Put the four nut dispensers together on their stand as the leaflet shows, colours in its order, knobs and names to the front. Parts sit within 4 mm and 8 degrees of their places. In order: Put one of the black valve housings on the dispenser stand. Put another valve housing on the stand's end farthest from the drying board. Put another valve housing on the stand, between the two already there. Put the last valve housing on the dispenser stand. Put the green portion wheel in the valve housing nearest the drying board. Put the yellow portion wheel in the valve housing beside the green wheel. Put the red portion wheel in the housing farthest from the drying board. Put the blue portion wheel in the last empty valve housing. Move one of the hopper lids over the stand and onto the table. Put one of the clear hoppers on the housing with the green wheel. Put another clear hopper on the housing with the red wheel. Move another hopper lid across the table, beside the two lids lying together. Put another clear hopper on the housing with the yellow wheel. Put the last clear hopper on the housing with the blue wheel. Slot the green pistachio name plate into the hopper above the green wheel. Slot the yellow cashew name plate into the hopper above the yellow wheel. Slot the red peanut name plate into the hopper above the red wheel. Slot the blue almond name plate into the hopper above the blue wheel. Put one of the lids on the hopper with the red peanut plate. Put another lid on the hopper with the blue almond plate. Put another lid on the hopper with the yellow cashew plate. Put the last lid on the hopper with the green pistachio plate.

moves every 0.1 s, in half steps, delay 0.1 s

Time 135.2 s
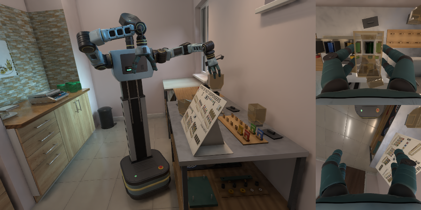C517 R478522500500600500593500537112t519434631i519566631m481566631r481434631e402478498 L605551565526596500499501400052t519534630i519466631m481466631r481534631e564498638

hold
L494498500
hold
hold
L497498500
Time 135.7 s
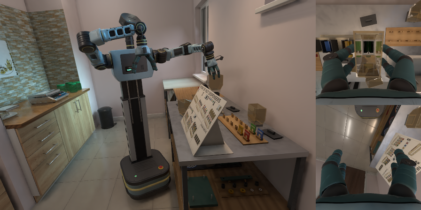C517 R478522500500600500593500537112t519434631i519566631m481566631r481434631e402478498 L604551564526597500498500400052t519534630i519466631m481466631r481534631e565498637

L497502500
L499506501501498499500
L497510503
L497510503
L496510501500500500500
